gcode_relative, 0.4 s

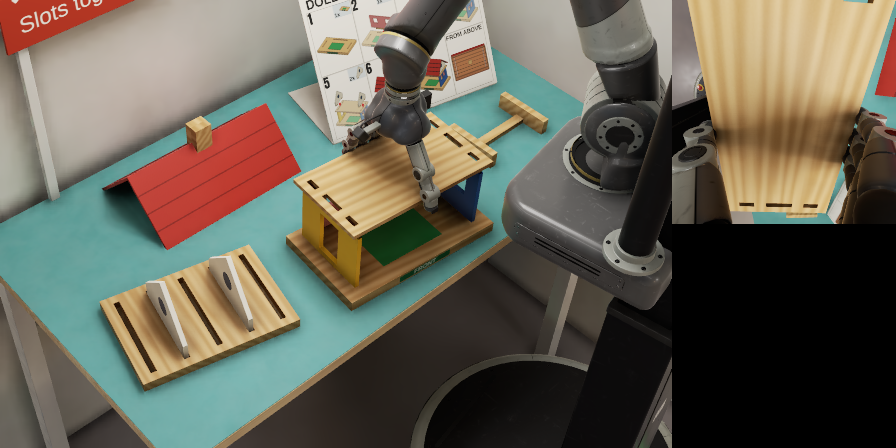R 399 95 166, 1 -1 -100, 97 -25 1, 152, tips 0 -98 172, 30 95 175, 0 95 175, -30 95 175. Camera -325 1272 1443, 41 -57 -72, -79 -61 3

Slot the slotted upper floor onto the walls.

G91 G1 X0.0 Y0.1 Z-9.5
